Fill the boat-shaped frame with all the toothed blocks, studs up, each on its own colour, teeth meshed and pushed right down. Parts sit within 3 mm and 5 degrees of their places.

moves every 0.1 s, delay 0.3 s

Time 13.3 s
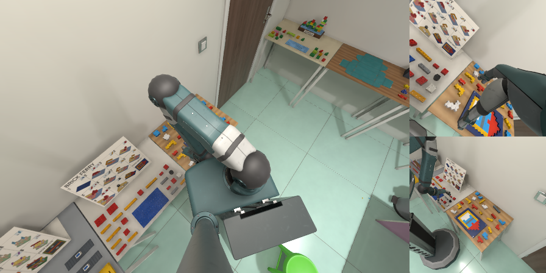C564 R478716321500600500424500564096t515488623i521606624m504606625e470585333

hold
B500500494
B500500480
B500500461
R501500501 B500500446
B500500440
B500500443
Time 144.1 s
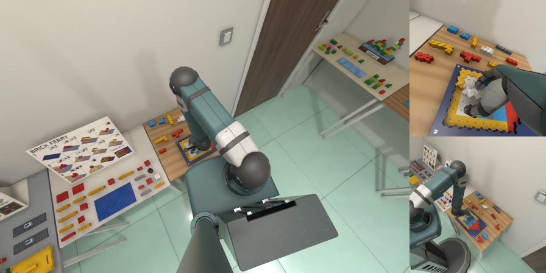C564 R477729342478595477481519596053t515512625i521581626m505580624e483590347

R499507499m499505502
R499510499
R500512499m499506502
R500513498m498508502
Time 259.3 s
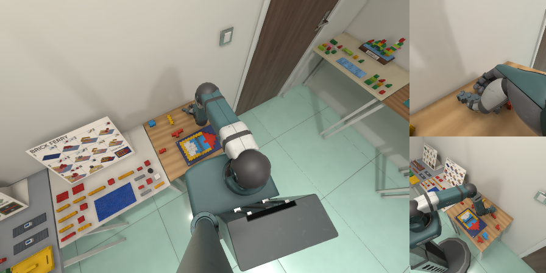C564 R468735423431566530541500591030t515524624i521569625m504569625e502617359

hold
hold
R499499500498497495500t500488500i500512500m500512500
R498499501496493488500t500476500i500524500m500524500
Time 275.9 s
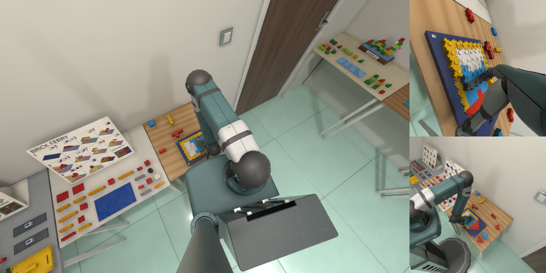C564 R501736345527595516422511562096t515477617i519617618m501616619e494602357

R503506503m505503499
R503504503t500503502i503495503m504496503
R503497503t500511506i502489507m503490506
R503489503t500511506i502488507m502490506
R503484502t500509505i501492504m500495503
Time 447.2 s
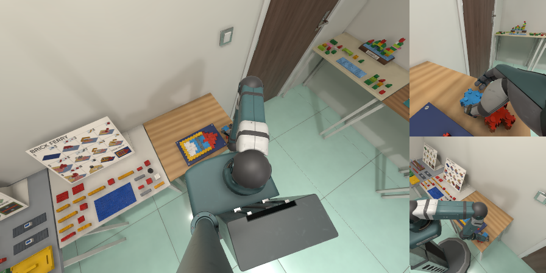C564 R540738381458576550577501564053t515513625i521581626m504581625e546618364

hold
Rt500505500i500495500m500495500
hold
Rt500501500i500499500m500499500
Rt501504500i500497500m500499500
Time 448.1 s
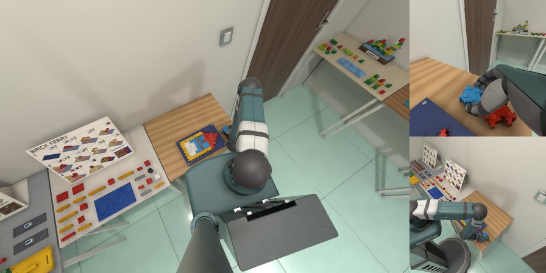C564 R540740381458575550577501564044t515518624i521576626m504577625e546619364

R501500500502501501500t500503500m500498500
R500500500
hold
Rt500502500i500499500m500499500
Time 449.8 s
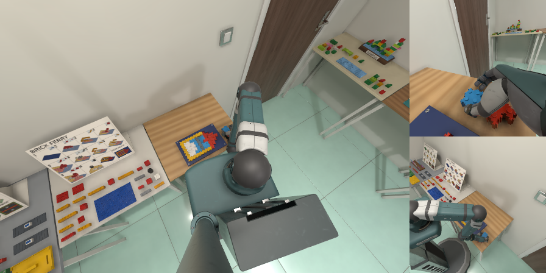C564 R540736381456568559580500559051t515514624i522580625m504581625e546621364

hold
hold
R500499501497498498500t500499500
R500499502494496496500
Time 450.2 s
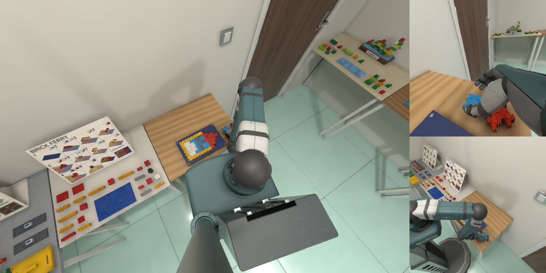C564 R540732381456568559580500559052t515514624i522580625m504581625e546618364

R500499501495497497500
hold
hold
hold
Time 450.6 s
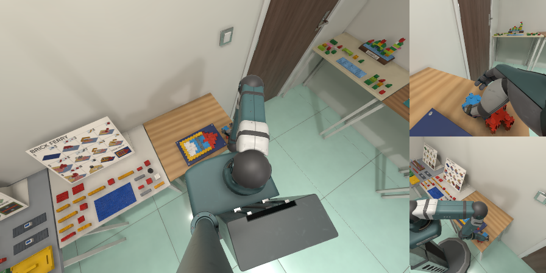C564 R540732381457572554578500562052t515513624i522580625m504581625e546614364

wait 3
R500508500499499499500
R500516499
R500518499499499499500
R500515499
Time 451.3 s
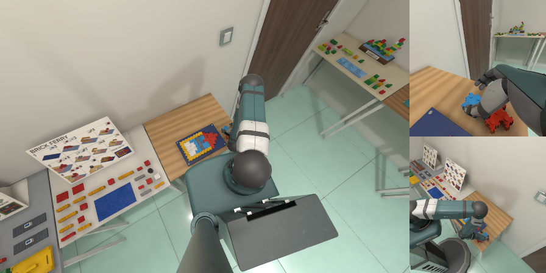C564 R540734381457573553578500562052t515513624i522580625m504581625e546615364

R500509500499500500500
hold
hold
Rm500501500
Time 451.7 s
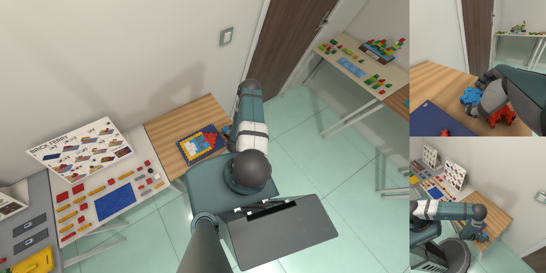C564 R540740380457574552578501563052t515513624i522580625m504581625e546620364

Rt500505500i499495500m500495500
Ri499497500m500499500
Ri500496500m500496500
Rm500499500
R500500501501500500500t500503500i500498500
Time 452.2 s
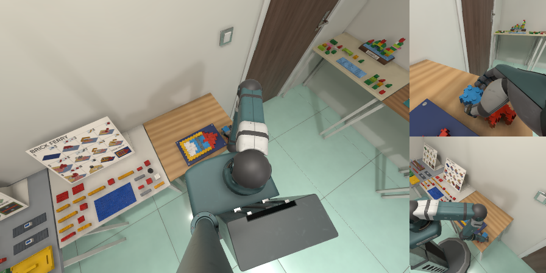C564 R540740381457574552578501563047t515516624i521578625m504578625e546620364

R501500505505502503500t500503500i500498500m500499500
R501501508508504505500t500503500i500498500
R501501506506503504500t500503500i500497500m500498500
hold
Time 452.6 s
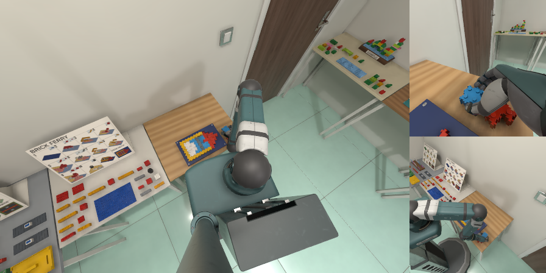C564 R540740382457572554578500562044t515518624i521576625m504577625e546621364

Rt500503500
R500500500
Rt500502500
Rt500501500i500499500m500499500
Rt500499500i500501500m500501500
Rt500497500i500504500m500504500
Rt500496500i500504500
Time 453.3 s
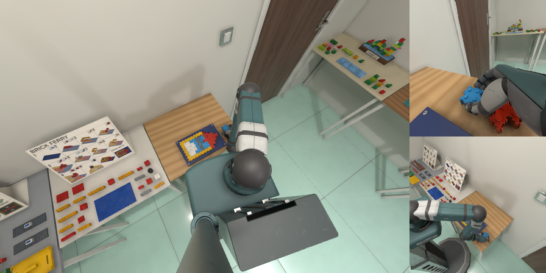C564 R540740383456568559580500560043t515518625i521576626m504576625e546624363

hold
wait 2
R500499500
R500493500
R500486500
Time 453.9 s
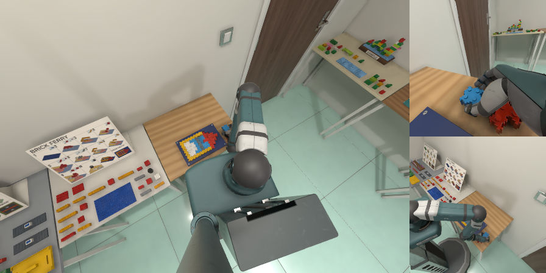C564 R540740383456568559580500560051t515514625i521580625m504580625e546624363

R500482500
R500483500
R500490501
R500496501
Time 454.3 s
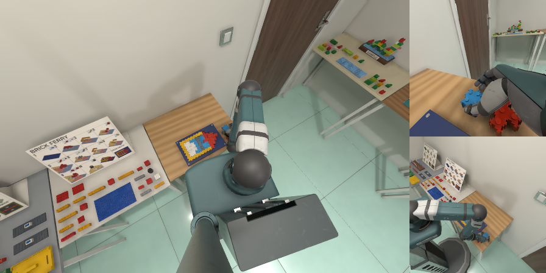C564 R540735383456568559580500560051t515514625i521580625m504580625e546619364

hold
hold
R499499502492494493500t500498500i500502500m500501500
R499498505483487485500
R498497508477478477500
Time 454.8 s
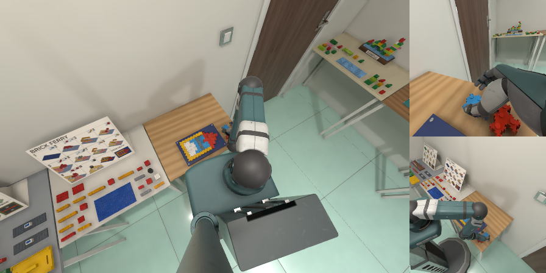C564 R540732384456568559580500560051t515514625i521580625m504580625e546616364

R498497508475469473500
R497497507478465472500
R496497506483463473500
R496499505488461474500
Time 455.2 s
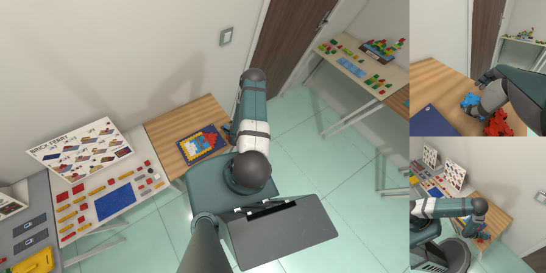C564 R540733385465589530563499577054t515512625i521581625m504581625e545599364

R496500505493460474500
R495501503497460474500
R495501501501460474500
R496502499505461473500
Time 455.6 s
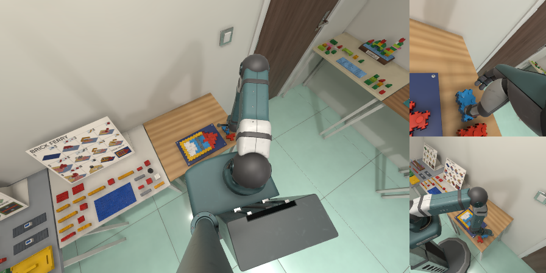C564 R540732386497600497514503599054t515512625i521582625m504581625e541591363

R496502498509463473500
R497502497510470477500
R498502497509478482500
R499502499506488490500
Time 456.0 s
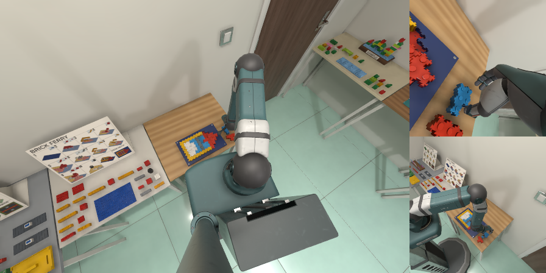C564 R540733387535593510459505591054t515512625i521582625m504581625e536594364

R500501500
hold
hold
hold
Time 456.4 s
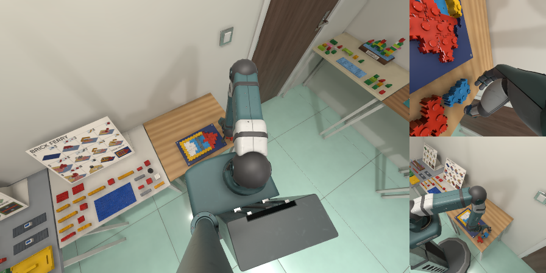C564 R539733387549582531438508578054t515512625i521582625m504581625e535598365

hold
R500500500500500500500
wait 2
R501499501496507507500
R501498502492516514500
R502497502490526521500
R503497502490534526500
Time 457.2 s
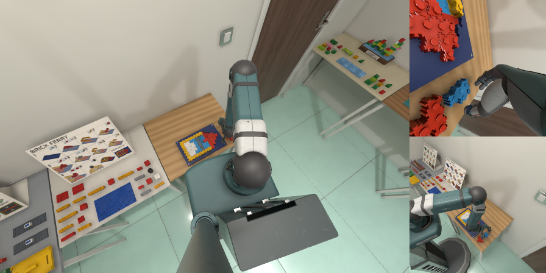C564 R540733387547584527440507580054t515512625i521582625m504581625e535597365

R504497501492538527500
R504498499496539526500
R504499498500537524500
R504500497503535522500
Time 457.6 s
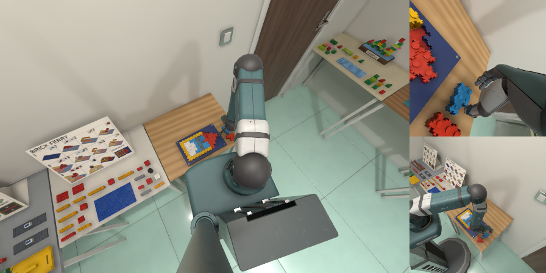C564 R539732386520598499480505598054t515512625i521582625m504581625e539591364

R504500496507536523500
R504501494511537524500
R504502493517537526500
R503502492521535527500
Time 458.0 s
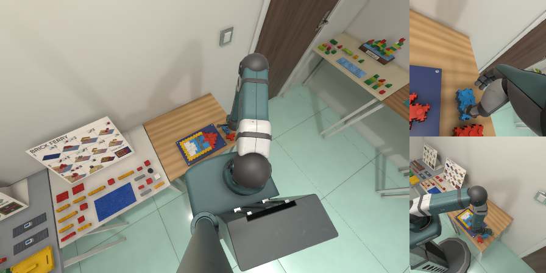C564 R540732385485599502531503595054t515512625i521582625m504581625e543592363

R502502492521528524500
R502502494518519518500
R501502497511510510500
hold
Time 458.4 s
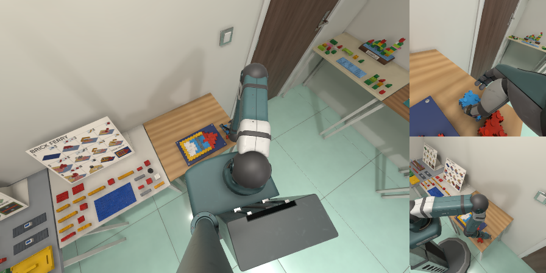C564 R540732384460582540572501570054t515512625i521582625m504581625e546606365

R500500499
hold
hold
hold
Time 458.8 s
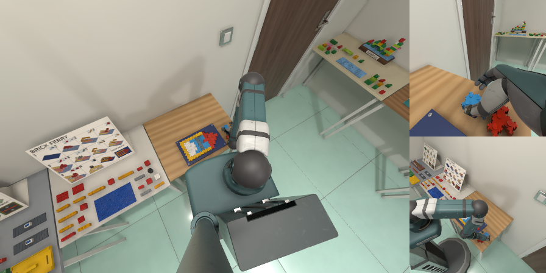C564 R540732383457574551578501563054t515512625i521582625m504581625e546612365

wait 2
R500499503493494493500
R499498505486486486500
R498497507481477479500
R497498508479469474500
R497498507481464473500
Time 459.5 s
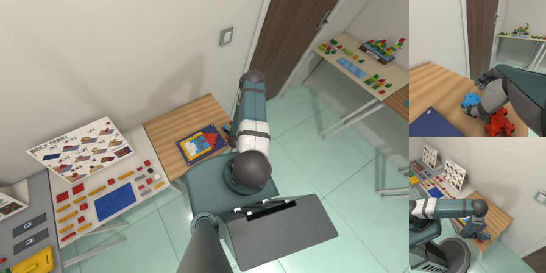C564 R540732384461583540571500570054t515512625i521582625m504581625e546606365

R497498506485463474500
R496499504490464476500
R496500503494465477500
R496500502498464477500
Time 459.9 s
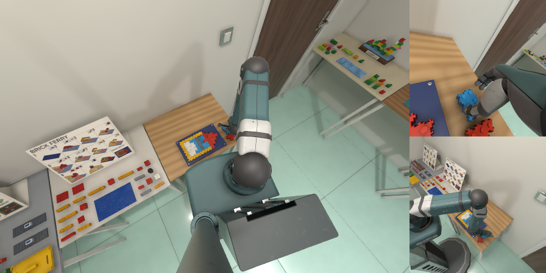C564 R540732385486599502530502595054t515512625i521582625m504581625e543592363

R496501501501462476500
R495502499505461474500
R496502498509462473500
R497502497511470476500
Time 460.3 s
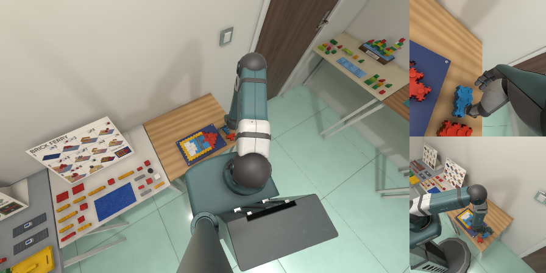C564 R540732386521598499479505598054t515512625i521582625m504581625e539591364

R498502497509479482500
R499501498506489490500
R500500500502496496500
hold
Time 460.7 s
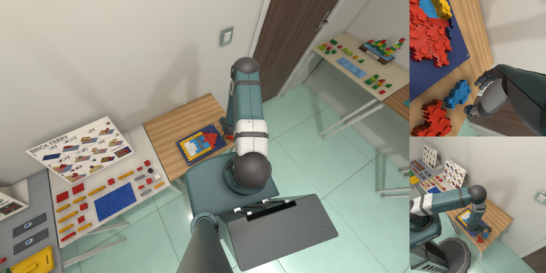C564 R540733386547584527441508580054t515512625i521582625m504581625e535597365

hold
hold
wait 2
R500500501496507507500
R501499502493516514500
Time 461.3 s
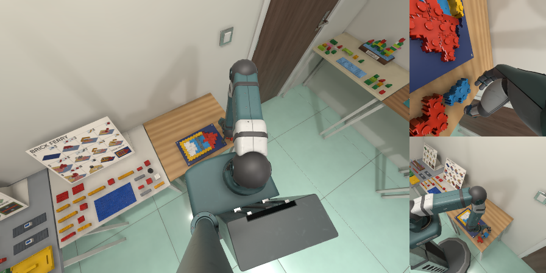C564 R540733386549582530438508578054t515512625i521582625m504581625e535598365

R503497503490527521500
R503497502490535526500
R503497501493538527500
R504498500497538526500
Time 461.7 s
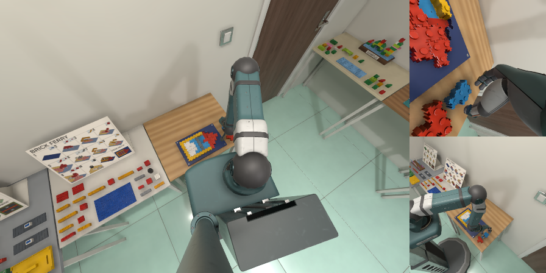C564 R540733386538592513455506589054t515512625i521582625m504581625e537593364

R504499499500537524500
R504500498503536523500
R504500496507536523500
R504501495511536524500
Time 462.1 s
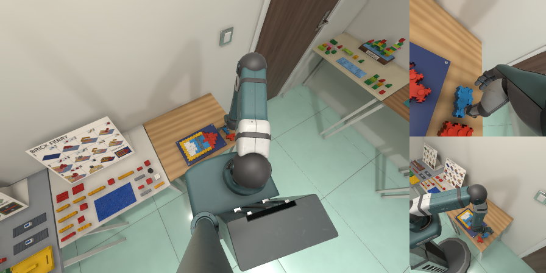C564 R540732385502600496507504600054t515512625i521582625m504581625e541590363

R503502493517537526500
R503502492522535528500
R502502492522528524500
R502503494518519518500
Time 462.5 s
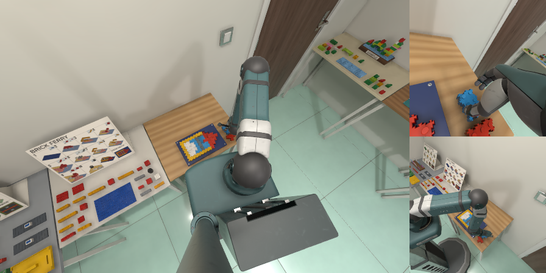C564 R540732384470593519556501583054t515512625i521582625m504581625e545597364

R501502497511510510500
hold
R500500499
hold
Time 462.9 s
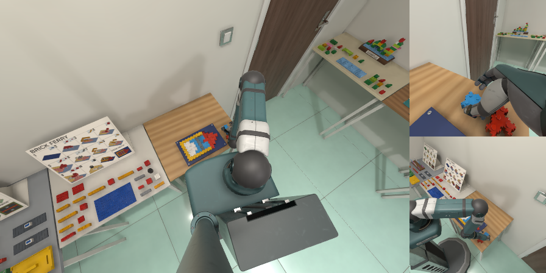C564 R540732383457574552578501563054t515512625i521582625m504581625e546612365

hold
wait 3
R500508500
R500516500
R500518500
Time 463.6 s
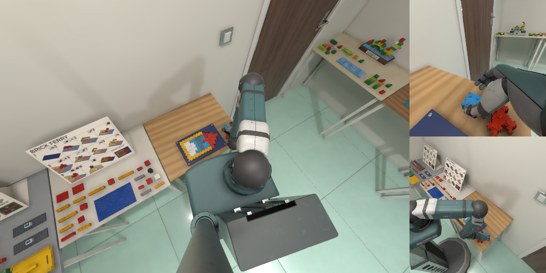C564 R540732383457574552578501563054t515512625i521582625m504581625e546612365

R500515500
R500509500
hold
R501501500
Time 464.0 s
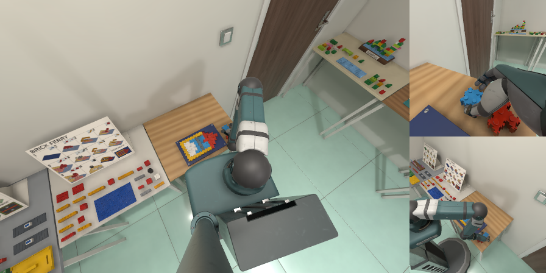C564 R540739383457574552578501563054t515512625i521582625m504581625e546619364

hold
Rt500505500i500495500m500495500
hold
Rt500505500i500495500
Rt500504500m500499500
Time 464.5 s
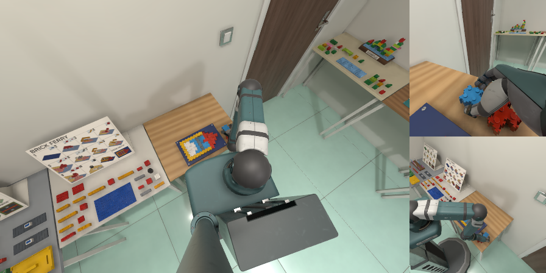C564 R540740383457574552578501563053t515513625i521581626m504580625e546620364

Rt500504500i500498500m500499500
R500500499504502502500i500498500
R500501498507504505500t500504500i500497500m500498500
R500501498506503504500
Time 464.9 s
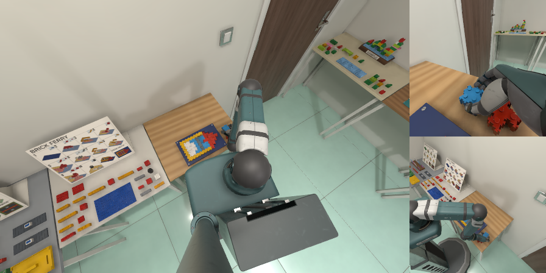C564 R540740383457574552578501563044t515517625i521577626m504576625e546620364

R500500499
Rt500502500
hold
Rt500501500i500499500
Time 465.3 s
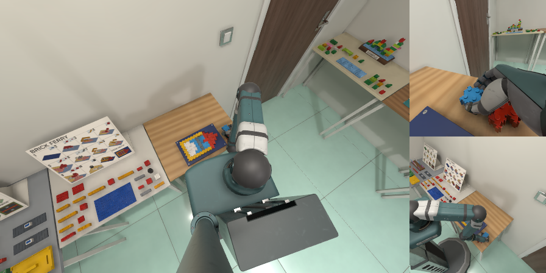C564 R540740383456568559580500560042t515518625i522576626m504576625e546624363

Rt500501500m500499500
Rt500499500i500501500m500501500
Rt500497500i500504500m500504500
Rt500495500i500506500m500506500
Ri500504500m500504500
